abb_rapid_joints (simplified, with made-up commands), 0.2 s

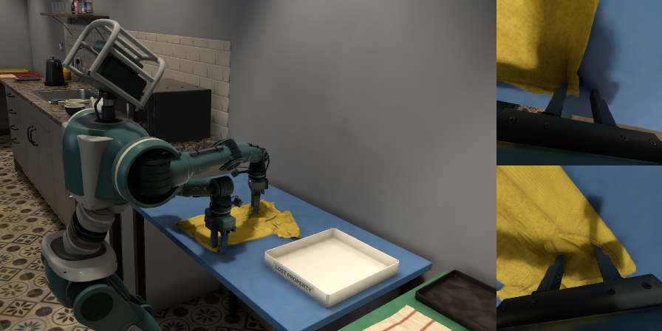R joints 90 -14 -133 26 130 -72 63, 596 12 830, 0 0 -100, 49 87 0, 52. L joints 50 -18 -74 82 -133 109 87, 305 -169 820, -1 1 -100, 0 -100 -1, 40. Torso joints 355. Base. Camera -413 -1198 1507, 59 74 -31, 79 -61 5
T_ROB_R: MoveAbsJ [90.0,-14.5,-133.4,25.8,130.4,-72.4,63.0], v10, fine, tool0;
T_ROB_R: g_MoveTo 52.3;
T_ROB_L: MoveAbsJ [50.2,-17.5,-74.1,82.3,-133.4,108.8,87.0], v10, fine, tool0;
T_ROB_L: g_MoveTo 39.6;
Set_torso [354.5];
Set_base [0.0,0.0,0.0];

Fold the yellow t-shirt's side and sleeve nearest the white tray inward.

T_ROB_R: MoveAbsJ [88.6,-14.9,-133.7,24.5,130.3,-72.1,63.1], v60, fine, tool0;
T_ROB_L: MoveAbsJ [49.6,-17.5,-74.2,82.0,-134.2,108.4,86.7], v40, fine, tool0;
Set_torso [353.1];
